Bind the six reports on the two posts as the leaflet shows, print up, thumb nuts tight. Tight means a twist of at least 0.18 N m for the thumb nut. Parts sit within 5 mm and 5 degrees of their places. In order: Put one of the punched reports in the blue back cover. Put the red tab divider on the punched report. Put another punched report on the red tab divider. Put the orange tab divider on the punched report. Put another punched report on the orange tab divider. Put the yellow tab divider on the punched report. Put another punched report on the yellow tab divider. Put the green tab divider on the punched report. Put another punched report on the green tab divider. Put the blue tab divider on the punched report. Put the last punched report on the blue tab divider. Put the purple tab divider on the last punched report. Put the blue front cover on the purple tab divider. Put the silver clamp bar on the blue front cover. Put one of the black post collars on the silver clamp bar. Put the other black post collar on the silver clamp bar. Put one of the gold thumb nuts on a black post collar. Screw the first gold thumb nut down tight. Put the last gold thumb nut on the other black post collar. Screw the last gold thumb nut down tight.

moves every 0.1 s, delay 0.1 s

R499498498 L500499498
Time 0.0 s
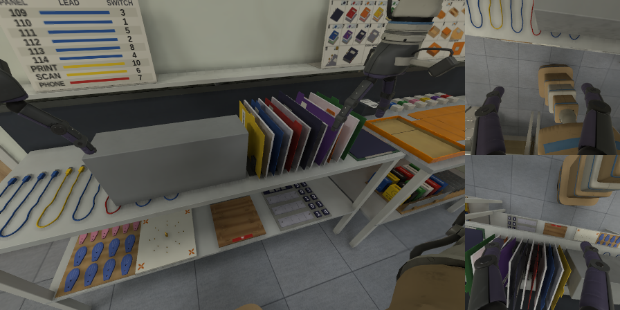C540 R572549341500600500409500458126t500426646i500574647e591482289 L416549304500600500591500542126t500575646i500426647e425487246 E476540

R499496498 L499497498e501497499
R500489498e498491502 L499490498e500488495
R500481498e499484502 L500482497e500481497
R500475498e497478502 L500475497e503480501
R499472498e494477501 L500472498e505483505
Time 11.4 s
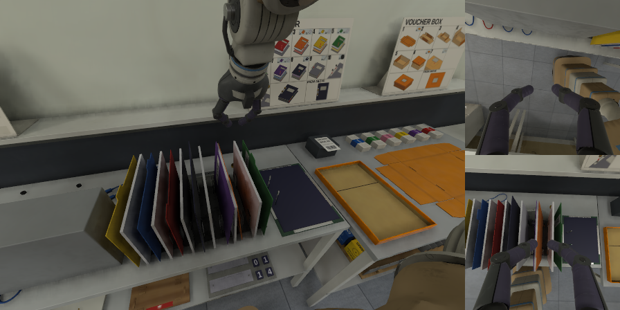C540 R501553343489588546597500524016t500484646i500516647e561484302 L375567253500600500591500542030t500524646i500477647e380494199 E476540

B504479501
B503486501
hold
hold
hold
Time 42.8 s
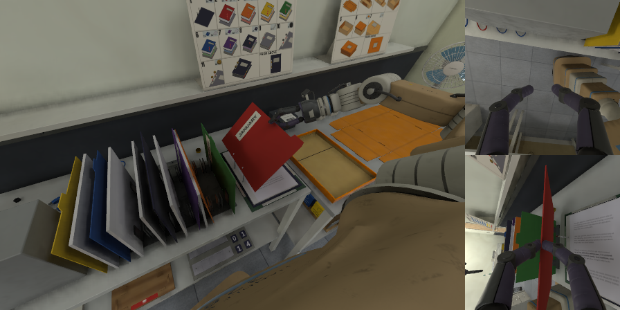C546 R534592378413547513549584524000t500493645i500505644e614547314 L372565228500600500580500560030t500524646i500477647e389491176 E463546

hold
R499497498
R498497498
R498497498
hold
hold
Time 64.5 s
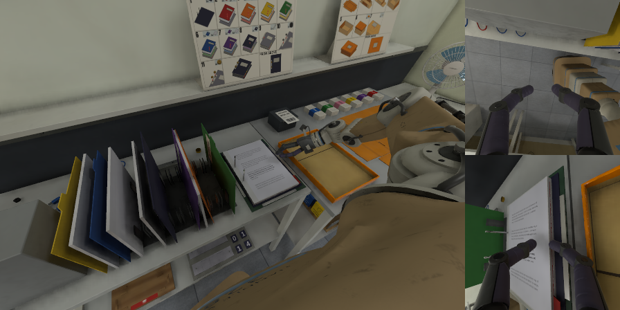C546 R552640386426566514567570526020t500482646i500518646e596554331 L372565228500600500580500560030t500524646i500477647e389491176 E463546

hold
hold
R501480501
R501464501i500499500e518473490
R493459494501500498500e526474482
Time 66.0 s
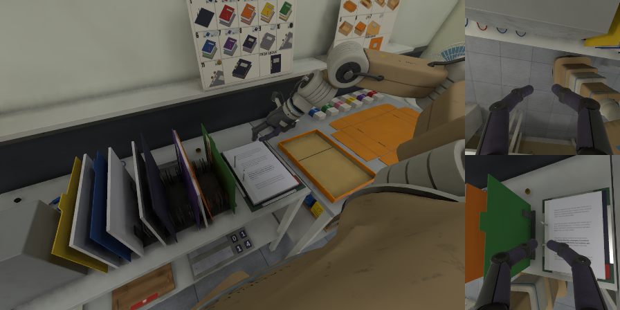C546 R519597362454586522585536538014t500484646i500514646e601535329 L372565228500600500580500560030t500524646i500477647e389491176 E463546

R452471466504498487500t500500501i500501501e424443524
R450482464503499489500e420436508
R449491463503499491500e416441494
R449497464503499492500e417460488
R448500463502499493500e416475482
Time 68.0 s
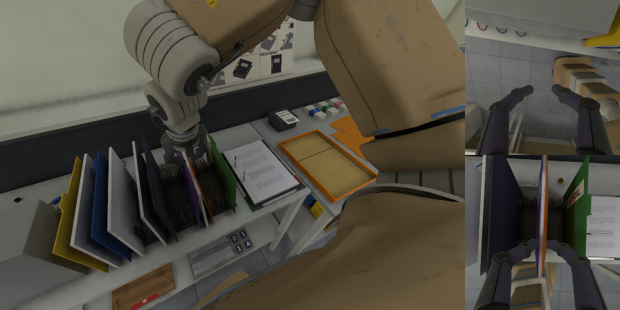C546 R470586328484593533590499544014t500485646i500515647e525497323 L372565228500600500580500560030t500524646i500477647e390491176 E463546

R502511500499500500500
R502516501
R502516501
R502512501
R504507501
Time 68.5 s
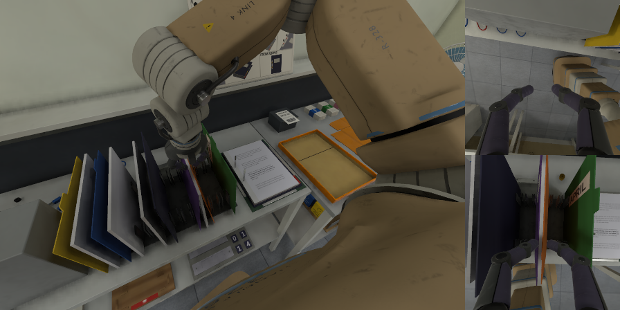C546 R470593329485593532590500544014t500485646i500515647e523500325 L373565228500600500580500560030t500524646i500477647e390491176 E463546

R506503501
R509501503
R511500504
R511499504
R511499505
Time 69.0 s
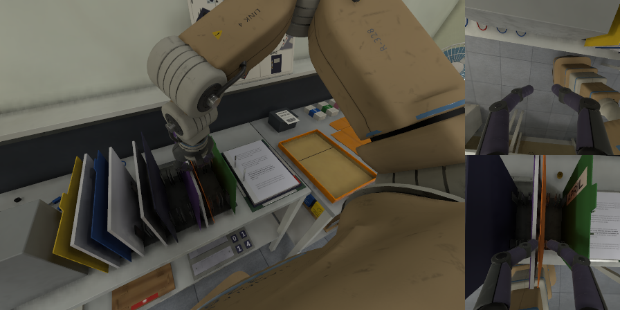C546 R474595330484593532590500544014t500485646i500515647e526502328 L373565228500600500580500560030t500524646i500477647e390491176 E463546

R511499505
R510499503
hold
hold
R501498500
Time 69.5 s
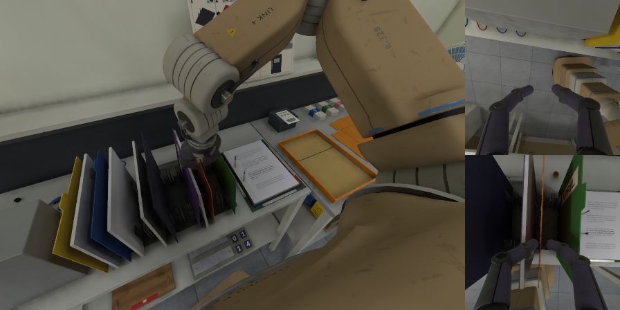C546 R477595332484593532590500544014t500485646i500515647e529502329 L372565228500600500580500560030t500524646i500477647e390491176 E463546

hold
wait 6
R503499500
R503499501
hold
hold
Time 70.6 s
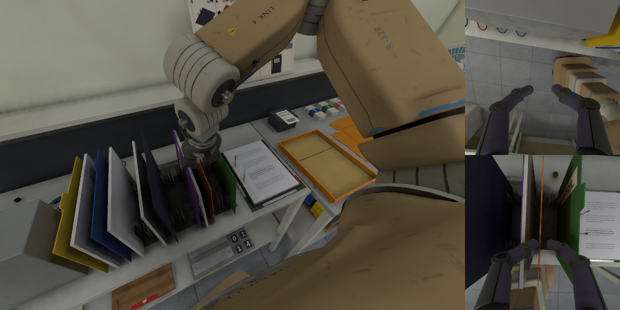C546 R477595332484593532590500544014t500485646i500515647e529502330 L372565228500600500580500560030t500524646i500477647e390491176 E463546

hold
R501504499
R500510499500500501500
R500512500
R500510501500501501500
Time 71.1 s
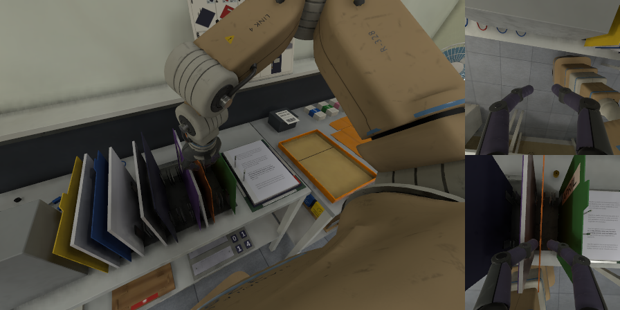C546 R477599332484593532590500544014t500485646i500515647e528504331 L372565228500600500580500560030t500524646i500477647e390491176 E463546

R498506507500501504500
R496502514500500508500
R495500517501500511500
R495499518501501511500e519508511
R494499518501501511500e519508510
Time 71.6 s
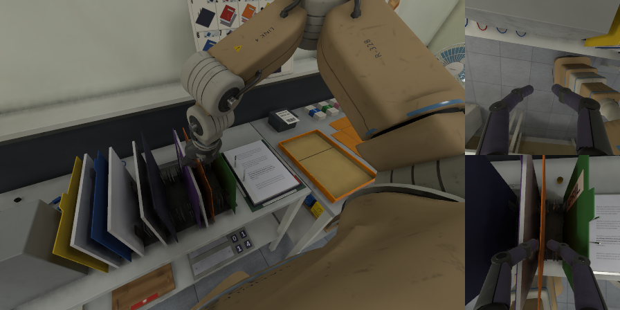C546 R474601338473591533590511543014t500485646i500515647e532508334 L373565228500600500580500560030t500524646i500477647e390491176 E463546

R494499517501501511500t500502499i500498499
R495500514501500510500t500501500i500499500
R495500511501500509500t500504500i500496500
R496500506500501507500t500505498i500493497
R498501500500501504500t500503500i500497500
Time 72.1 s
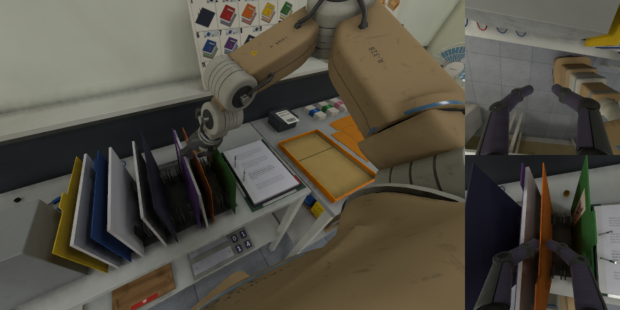C546 R470601346459584534587526542008t500488646i500512646e541513339 L372565228500600500580500560030t500524646i500477647e390491176 E463546

R499500498500500502500t500505498i500493497
Rt500499501i500501501
Rt500502499i500496499
Rt500506497i500491496
Rt500514493i500480490
Rt500520489i500472483
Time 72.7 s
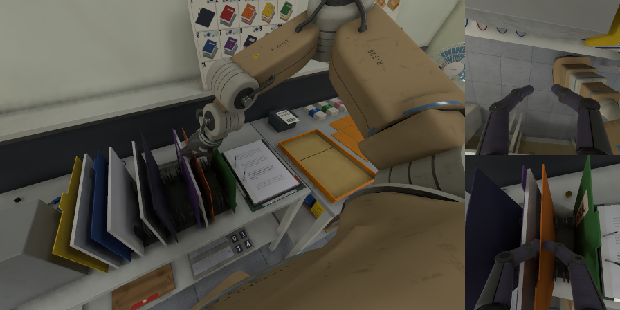C546 R469601346457583534587528542000t500492644i500507645e542514340 L372565228500600500580500560030t500524646i500477647e390491176 E463546

R501499499
hold
hold
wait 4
R501492499502500499500
R501484499503500496500
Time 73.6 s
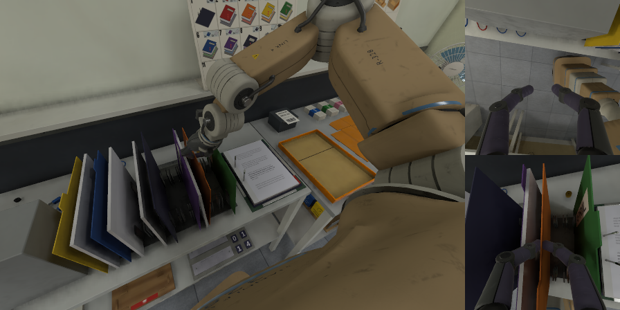C546 R469601346457583534587527542000t500493644i500506644e541513340 L372565228500600500580500560030t500524646i500477647e390491176 E463546

R500477498505499491500
R500471498506500487500
R499462498506500486500
R499452499506501488500
R501447499504501493500e496468475
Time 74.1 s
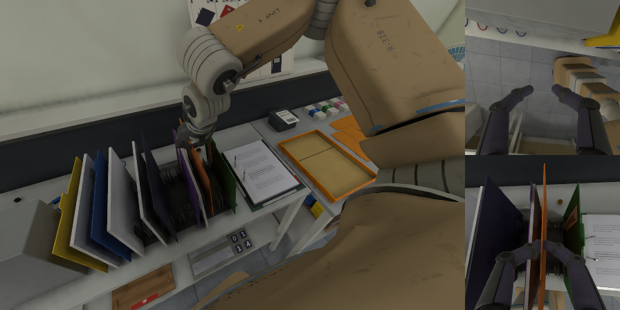C546 R469588346471586542589509544000t500493644i500506644e534502332 L372565228500600500580500560030t500524646i500477647e390491176 E463546

R502443499e507470478
R503442499500500499500e511471476
R502442500500500499500e510471473
R501442499e506475473
R502445500
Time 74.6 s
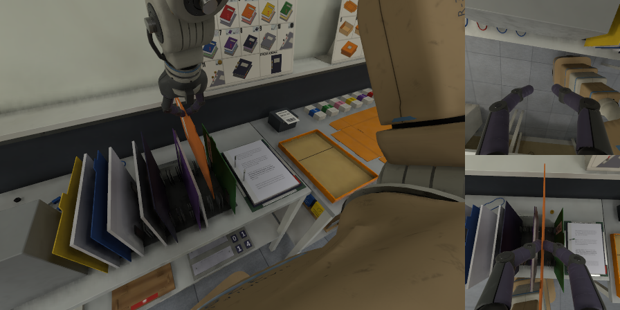C546 R469556346477586545590501544000t500493644i500506644e538483316 L372565228500600500580500560030t500524646i500477647e390491176 E463546

R511453504499500502500
R522467509498500505500
R537485517496500510500
R549499522494500513500
R555506524493500515500
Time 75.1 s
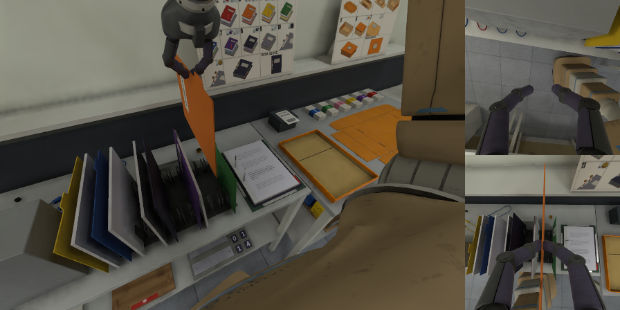C546 R480539351468585541589513544000t500493644i500506644e561484320 L373565228500600500580500560030t500524646i500477647e390491177 E463546

R553507523493500515500
R550508522493500514500
R547512520493500514500
R542521518492500514500
R537531516493500514500
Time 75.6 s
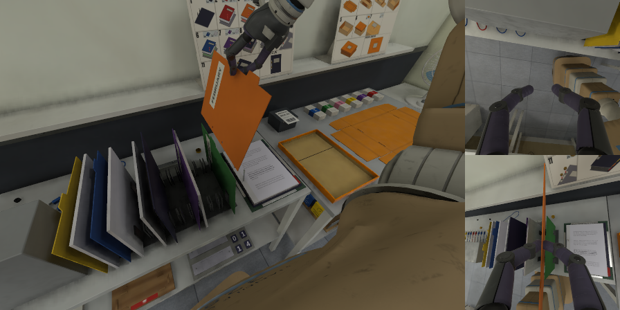C546 R506545363444578529581543540000t500493644i500506644e595511326 L372565228500600500580500560030t500524646i500477647e389492176 E463546

R531537514494500514500
R529541513493501514500
R528543512493501513500
R527542511494500513500
R526542511494500514500
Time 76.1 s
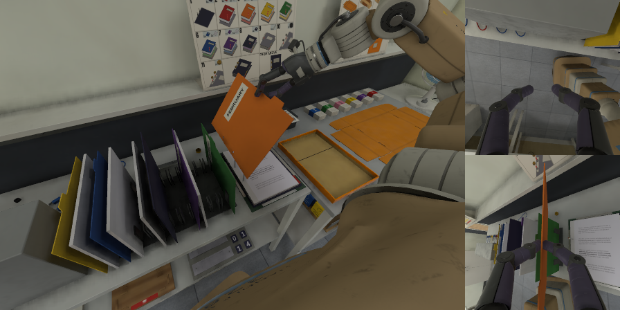C546 R521566371426564520567567533000t500493644i500506644e610541319 L372565228500600500580500560030t500524646i500477647e389491176 E463546

R526543512493500514500
R523539510494500513500
R520535508495501511500e506504492
R513530505e503497496
R505522500e501496500
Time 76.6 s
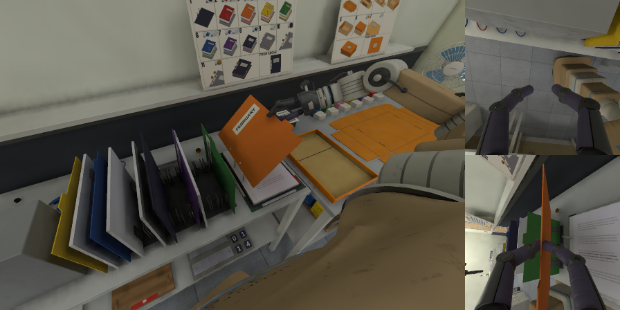C546 R533588377413548513549584524000t500493644i500506644e614549313 L372565228500600500580500560030t500524646i500477647e389491176 E463546

R501511498
hold
R500498499500500501500
hold
hold
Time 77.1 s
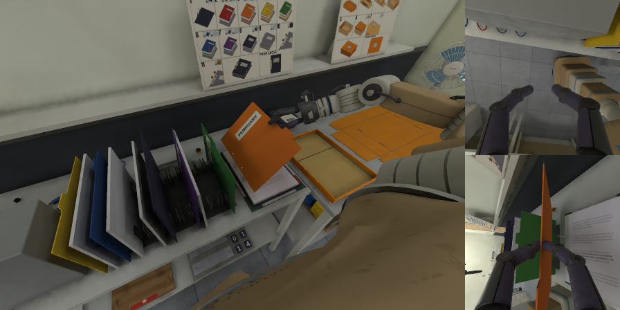C546 R534593377413547513549584524000t500493644i500506644e615548313 L372565228500600500580500560030t500524646i500477647e389491176 E463546

hold
hold
R499497497
R498497497
hold
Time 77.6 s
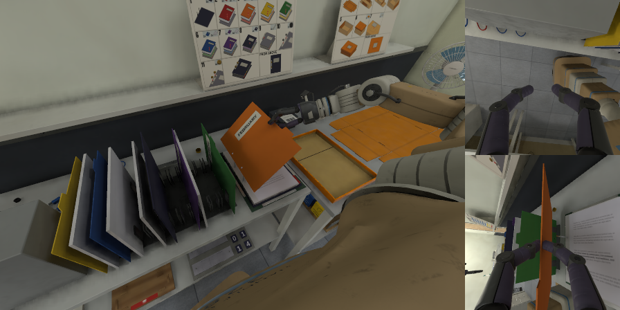C546 R533592377413547513549584524000t500493644i500506644e615548313 L372565228500600500580500560030t500524646i500477647e389491176 E463546

hold
hold
R502502500
R505507501499500500500
R505508501
R504506501
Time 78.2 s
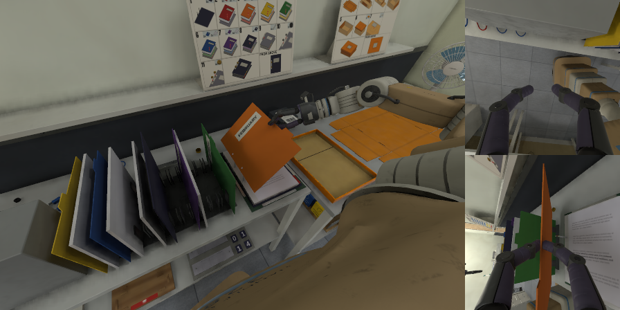C546 R534594377413547513549584524000t500493644i500506644e614548314 L372565228500600500580500560030t500524646i500477647e389491176 E463546

R505506501
R508509502e498493504
R513515505499500501500e496491509
R517521507498500502500e492492512
R517525508498501502500
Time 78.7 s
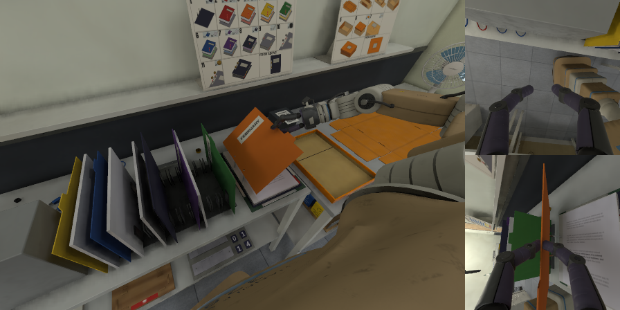C546 R539602380412546512548585522000t500493644i500506644e612545317 L372565228500600500580500560030t500524646i500477647e389491176 E463546

R516525507498501502500
R513522505e481503520
R510519503499501501500e482514518 Le500501502
R508518501500501502500e484522512
R506518500i500472482
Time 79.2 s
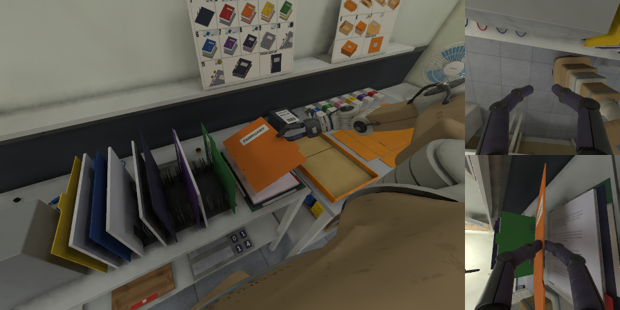C546 R546613384411545510546587519000t500493644i500506644e605546325 L372565228500600500580500560030t500524646i500477647e389491176 E463546

R505517499500500501500
R502513499
R501508499
R500502499500501500500
hold
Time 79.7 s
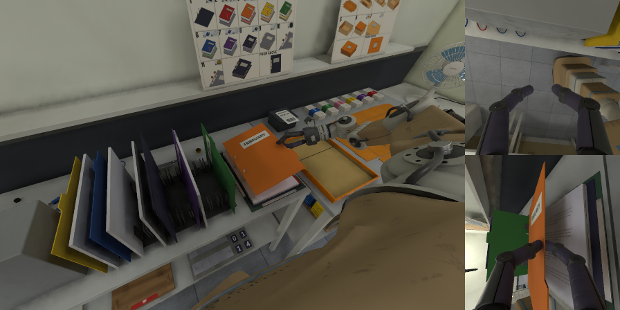C546 R547623384410543510545587519000t500494644i500506645e599558327 L372565228500600500580500560030t500524646i500477647e389492176 E463546

hold
R500508499501500498500
R500518499502500497500
R500522499503500496500
R500521499503500495500
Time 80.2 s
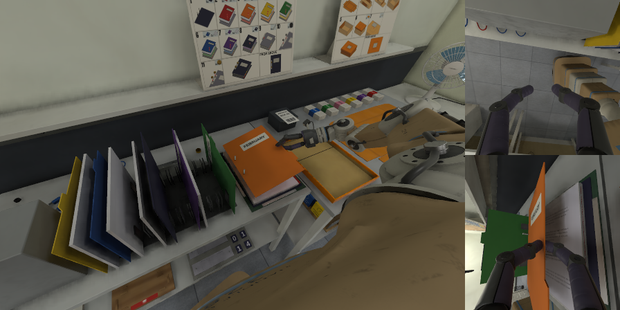C546 R547628384412546511547586520000t500494644i500506645e597562328 L372565228500600500580500560030t500524646i500477647e389492176 E463546

R501520499503500495500
R502518500502500495500
R503516501502501495500
R502514500502500495500
R502508500502500497500
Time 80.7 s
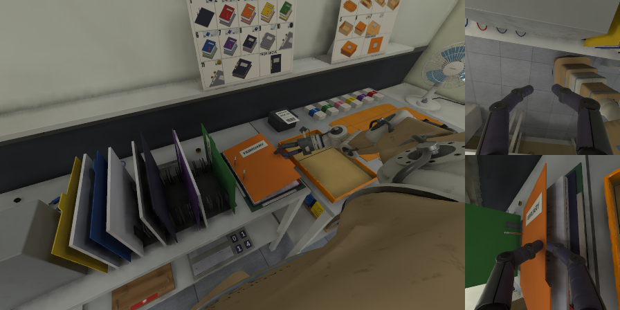C546 R548638384415552513553581523000t500494644i500507645e594566328 L372565228500600500580500560030t500524646i500477647e389491176 E463546

Rt500517491i500470480
hold
hold
R502498499t500508496i500484491
R503498500t500501500i500499500
R503497501501499497500t500498500i500502500
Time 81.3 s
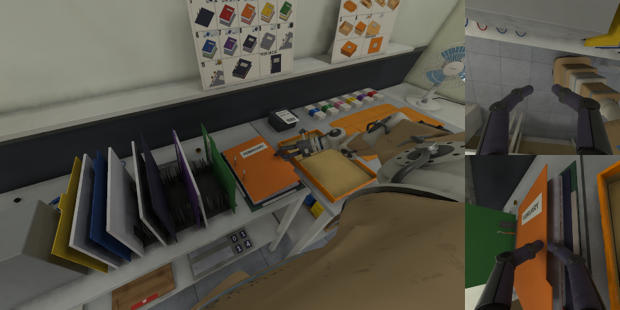C546 R548641384417553514555580524000t500494644i500507645e594567328 L372565228500600500580500560030t500524646i500477647e389492176 E463546

R506497502502499494500t500497500i500504500
R508496503504500492500t500492500i500507499
R507497502504500491500t500490501i500509500
R505497500503500494500t500493501i500508500
Ri500504501
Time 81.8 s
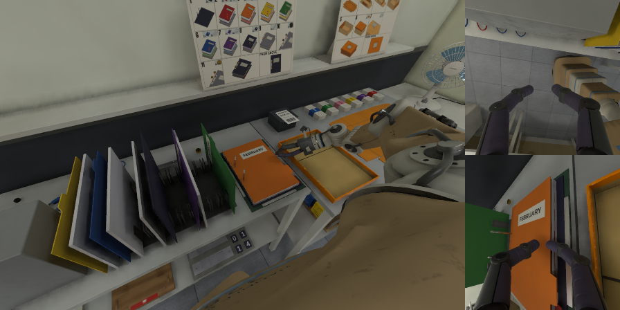C546 R551640386423561516563572528014t500485645i500515646e594558331 L372565228500600500580500560030t500524646i500477647e389491176 E463546

Rt500499501i500500501
hold
R500495499i500499500e503495499
R500481500500500499500e510479498
R500466500i500499500e520465492
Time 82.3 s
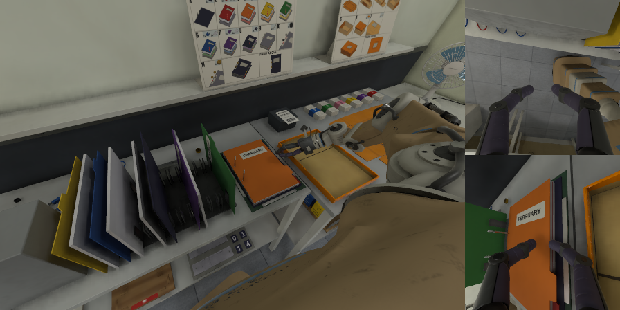C546 R552639386424563517565571529020t500482646i500518647e597552330 L372565228500600500580500560030t500524646i500477647e389491176 E463546

R494465496500500498500e524469486
R486470491501500496500e524482481
R478470488502499495500t500501500i500498499
R467466482503499492500i500499500
R458461478505499489500i500498500
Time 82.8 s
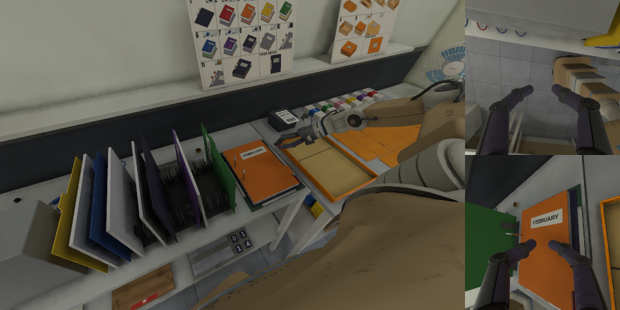C546 R545622383428566519569566530018t500482646i500517646e610544320 L372565228500600500580500560030t500524646i500477647e389492176 E463546

R456459477505498487500t500503499i500494498
R455458477506499487500t500501500i500499500
R455460477506500488500t500503499i500495498
R453459476506499488500t500499501i500501501
R454460476505499488500t500502499i500496499e461471535
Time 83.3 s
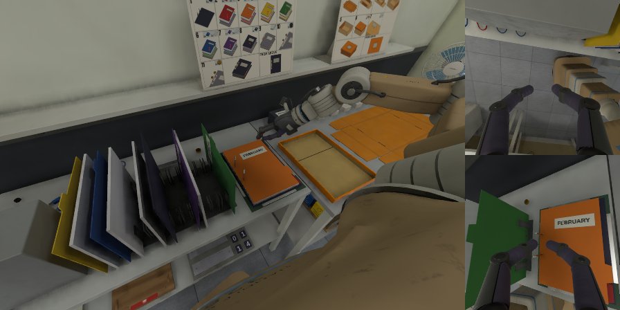C546 R524604372442577526580547537012t500484645i500513646e608541322 L372565228500600500580500560030t500524646i500477647e389491177 E463546

R454462476505500489500t500499501i500502501e450464535
R454470476505500490500t500503499i500496499e442460531
R452475476505499490500t500500501i500503501
R450486474504499492500
R448494473503500494500i500503501
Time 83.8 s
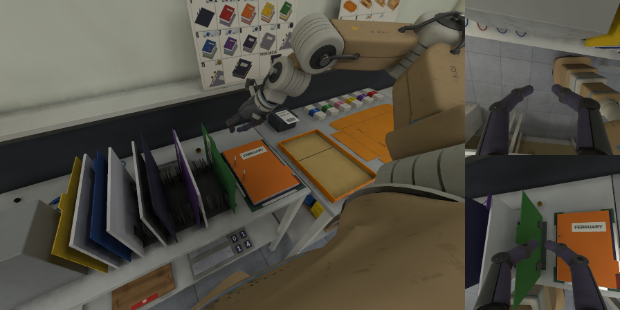C546 R497585359460585535587524543010t500486646i500512646e574518340 L372565228500600500580500560030t500524646i500477647e389491176 E463546

R448500473502500495500e424475502
R450503473502500496500e425475491
R450503473502500496500e428481485
R451502474502500496500e433491481
R451503473502499496500e435492473
